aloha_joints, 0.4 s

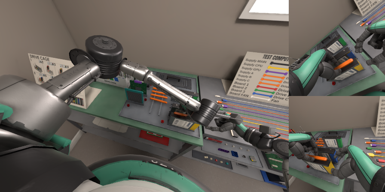R joints -21 24 18 121 73 -63 9, 372 -218 107, 0 75 -66, 100 0 0, 36, tips 15 21 124, 24 72 126, 6 72 126, -10 41 66, -21 39 59. L joints 90 3 -108 105 48 -85 111, 376 -116 123, 0 0 -100, -100 -2 0, 2, tips 15 -34 124, 16 -58 125, 6 -45 63, -10 -42 56, -22 -42 51. Torso joints 359. Base. Head 17 49. Camera 87 22 562, 61 19 -77, 28 -96 -1
[1.574, 0.058, -1.881, 1.832, 0.831, -1.477, 1.944, 0.02, 0.015, -0.034, 0.124, 0.016, -0.058, 0.125, 0.006, -0.045, 0.063, -0.010, -0.042, 0.056, -0.022, -0.042, 0.051, -0.368, 0.418, 0.315, 2.113, 1.276, -1.105, 0.158, 0.37, 0.015, 0.021, 0.124, 0.024, 0.072, 0.126, 0.006, 0.072, 0.126, -0.010, 0.041, 0.066, -0.021, 0.039, 0.059, 0.359, 0.000, 0.000, 0.000, 0.288, 0.849]

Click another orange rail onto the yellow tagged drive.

[1.586, 0.062, -1.860, 1.848, 0.849, -1.501, 1.944, 0.02, 0.015, -0.036, 0.124, 0.016, -0.056, 0.125, 0.006, -0.043, 0.075, -0.010, -0.041, 0.066, -0.021, -0.039, 0.060, -0.368, 0.418, 0.315, 2.114, 1.276, -1.105, 0.158, 0.37, 0.015, 0.021, 0.124, 0.024, 0.072, 0.125, 0.006, 0.072, 0.126, -0.010, 0.041, 0.066, -0.021, 0.040, 0.059, 0.359, 0.000, 0.000, 0.000, 0.287, 0.847]
